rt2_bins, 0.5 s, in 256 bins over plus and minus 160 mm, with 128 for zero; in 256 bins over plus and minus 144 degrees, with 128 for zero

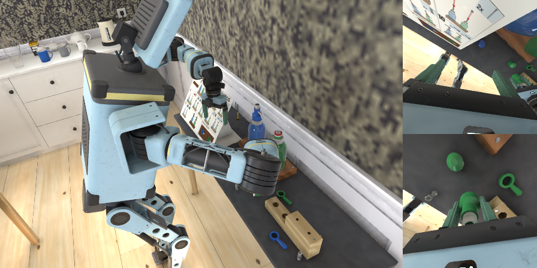R 414 -281 50, 0 -1 -100, 81 -58 1, 43. L 402 57 208, -6 -10 -99, 39 -92 7, 110. Base. Camera -18 -924 941, 26 75 -61, 91 -40 -11

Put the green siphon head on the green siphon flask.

0 155 145 218 128 128 148 178 91 86 115 122 151 163 0 128 128 128
